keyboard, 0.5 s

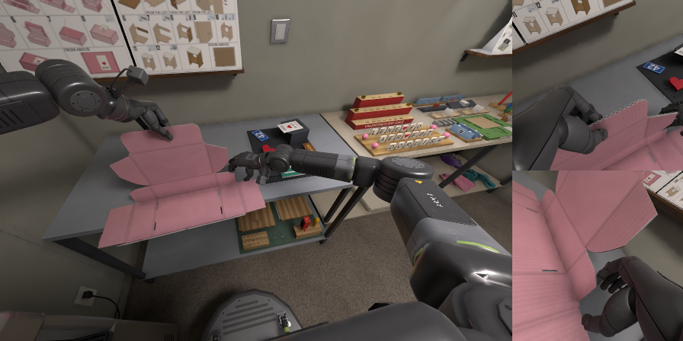R -65 523 465, -30 94 15, -84 -34 42, 50, tips 15 15 125, 21 80 125, 4 79 126, -12 79 122, -28 82 110. L -256 300 426, 34 94 8, 20 1 -98, 0, tips 16 -38 124, 21 -50 125, 4 -50 124, -12 -48 122, -27 -48 109. Base. Head -12 44. Camera 1380, 1 73 68, 100 -1 0

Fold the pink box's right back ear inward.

R> a29 f3 s65 i2 e6 j4
